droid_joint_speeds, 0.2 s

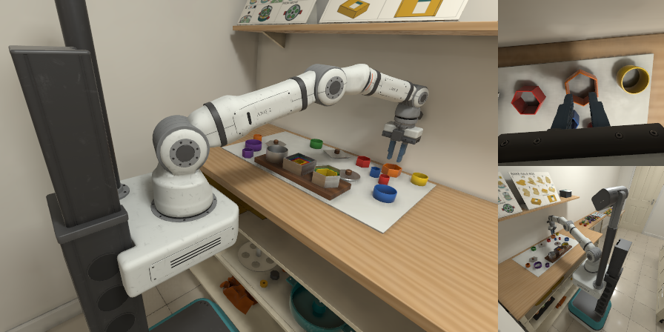R joints 16 66 36 1 75 -17, 795 -211 75, 6 0 -100, 1 -100 0, 23. Torso joints 502. Base. Camera -187 -531 433, 59 68 -43, 77 -64 4

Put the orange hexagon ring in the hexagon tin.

[0.00, 0.13, -0.13, 0.01, -0.01, -0.05, 0.79, 0.000, 0.000, 0.000, 0.00]
